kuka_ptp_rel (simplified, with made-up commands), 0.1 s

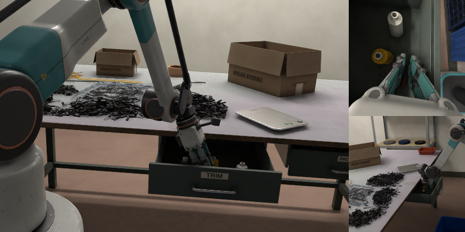R joints 21 64 146 -25 86 -99, 659 -349 47, -8 -42 -90, -98 18 0, 15. Torso joints 22. Camera -476 -296 584, 95 5 -30, 6 -100 5

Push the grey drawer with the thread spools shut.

PTP_REL {A1 -0.43, A2 -1.97, A3 -0.99, A4 -0.03, A5 0.18, A6 0.39}
GRIP(14.4)
